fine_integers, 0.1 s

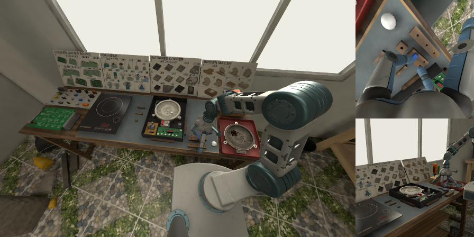R 371 48 85, -6 13 -99, 8 99 13, 24, tips 0 -21 157, 124 0 138, 0 22 157, -124 0 138. Base. Head 3 55. Camera 12 167 761, 57 3 -82, 5 -100 0
37091,4782,8489,-1130,-30709,-2050,2388,0,-2133,15722,12427,0,13781,0,2154,15707,-12443,0,13766,0,0,0,540,9609

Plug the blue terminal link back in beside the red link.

37091,4781,7783,-1132,-30711,-2045,2417,0,-2179,15721,12374,0,13741,0,2187,15721,-12390,0,13726,1,2,-1,530,9591
